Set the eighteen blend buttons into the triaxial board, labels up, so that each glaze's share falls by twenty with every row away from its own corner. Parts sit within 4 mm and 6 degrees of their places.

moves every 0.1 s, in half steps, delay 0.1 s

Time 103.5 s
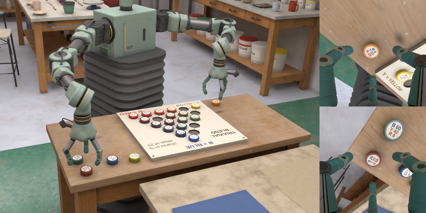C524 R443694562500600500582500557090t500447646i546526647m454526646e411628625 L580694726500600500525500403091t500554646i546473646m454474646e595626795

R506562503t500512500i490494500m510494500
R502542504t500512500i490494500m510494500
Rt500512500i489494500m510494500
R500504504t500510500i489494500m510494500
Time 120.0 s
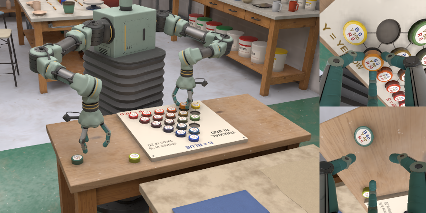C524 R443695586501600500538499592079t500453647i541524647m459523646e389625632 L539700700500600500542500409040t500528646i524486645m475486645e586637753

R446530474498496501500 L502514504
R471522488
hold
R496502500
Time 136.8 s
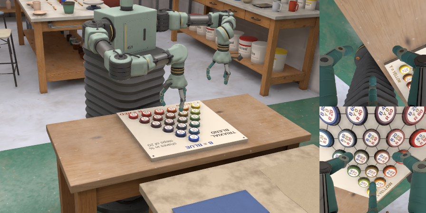C524 R522685668501600500458500591091t500447646i546527646m454526646e462630631 L585678740500600500542500409092t500554647i546473647m453473646e593618811

R371470402
R371474402
R372476404
R375480407
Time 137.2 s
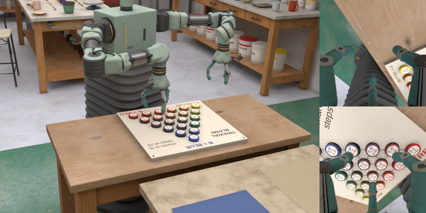C524 R505682654501600500458500591091t500447646i546527646m454526646e443627625 L585678740500600500542500409092t500554647i546473647m453473646e593618811

R383482412
R397486423
R413488437
R438490453
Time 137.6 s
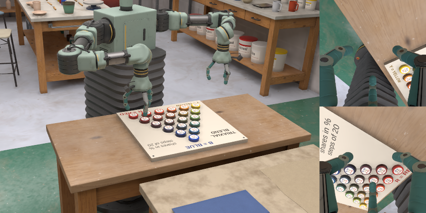C524 R485679639501600500458500591091t500447646i546527646m454526646e416623624 L585678740500600500542500409092t500554647i546473647m453473646e593618811

R457492468
R476494483
hold
R495498498
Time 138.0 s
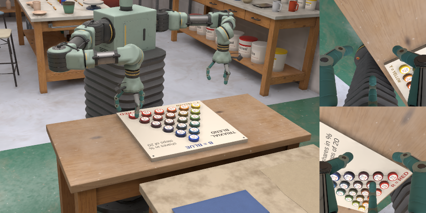C524 R480678635500600500458500591091t500447646i546527646m454526646e410622625 L585678740500600500542500409092t500554647i546473647m453473646e593618811

hold
hold
hold
hold
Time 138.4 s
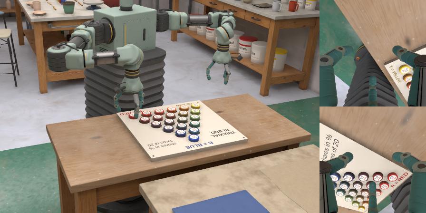C524 R480678635500600500458500591091t500447646i546527646m454526646e410622625 L585678740500600500542500409092t500554647i546473647m453473646e593618810

hold
hold
hold
hold
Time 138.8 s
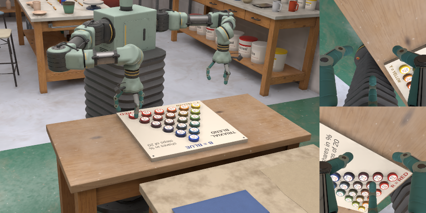C524 R479678635500600500458500591091t500447646i546527646m454526646e410622625 L585678740500600500542500409092t500554647i546473647m453473646e593618810

done
